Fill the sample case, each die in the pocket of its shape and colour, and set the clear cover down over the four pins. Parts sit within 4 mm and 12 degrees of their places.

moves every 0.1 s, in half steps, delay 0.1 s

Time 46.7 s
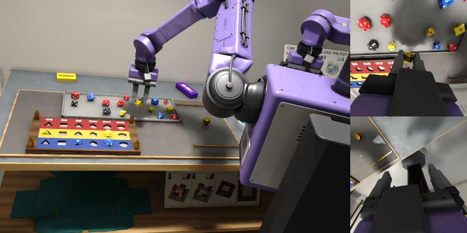C530 R612606491500600500599500486094e692550469 L495650516500600501600500500027e546537483

L470500372497480499500
L471502374497480499500
L475504381498480501500e466476472
L478516401498482501500e465488484
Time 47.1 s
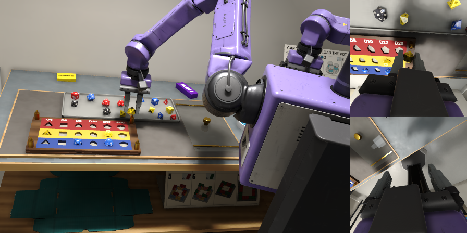C530 R611606491500600500599500486094e692550469 L490649497500600501599500511027e541531477

L483530426498484501500e462500494
L491538455e460510504
L496538478500494500500e465512506
L498526492
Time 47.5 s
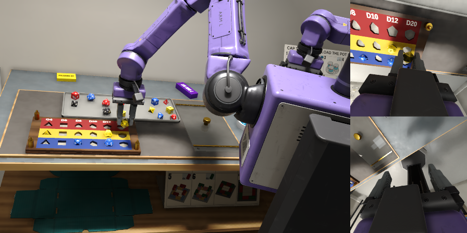C530 R611606491500600500599500485094e692550469 L487653483500600500598500520027e535529475

hold
hold
hold
hold
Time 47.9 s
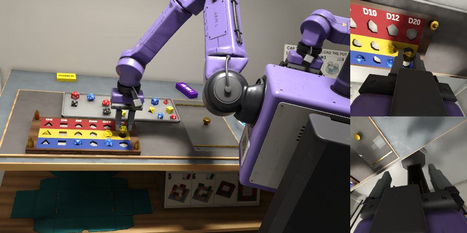C530 R611606491500600500599500485094e692550469 L486656482500600501598500521027e532531475

hold
L501510502500498500500
L501518502
L500522500
L498520501500498500500
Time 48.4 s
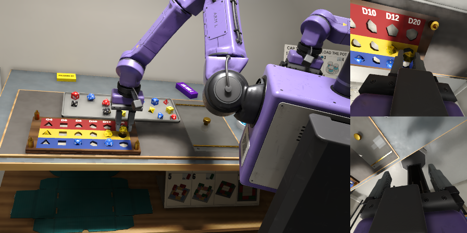C530 R611606491500600500599500486094e692550469 L487657482500600500598500522027e531531476

L500518500
L500516500
L500512500
L500510500
